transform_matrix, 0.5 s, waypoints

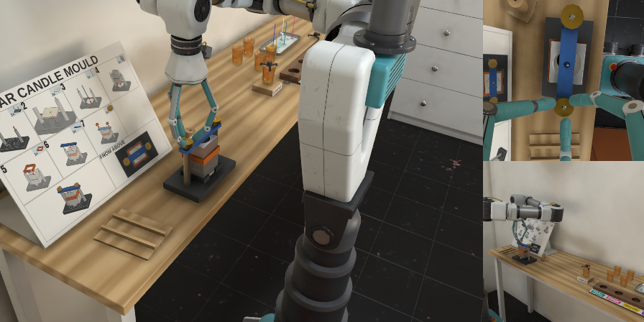R 360 -29 148, 0 0 -100, -90 43 0, 24, tips 0 -18 198, 17 5 198, -15 12 199. Base. Camera -131 678 718, 36 -72 -59, -87 -49 6
matrix: -0.431 -0.902 0.004 0.360 -0.902 0.431 0.002 -0.029 -0.003 -0.003 -1.000 0.148; gripper: 0.024; thumb: 0.000 -0.018 0.198; index: 0.017 0.005 0.198; middle: -0.015 0.012 0.199
base: 0.000 0.000 0.000

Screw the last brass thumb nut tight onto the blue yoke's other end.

matrix: -0.432 -0.902 0.002 0.359 -0.902 0.432 0.001 -0.029 -0.002 -0.002 -1.000 0.216; gripper: 0.059; thumb: 0.000 -0.036 0.199; index: 0.031 0.017 0.199; middle: -0.030 0.018 0.200
base: 0.000 0.001 0.000
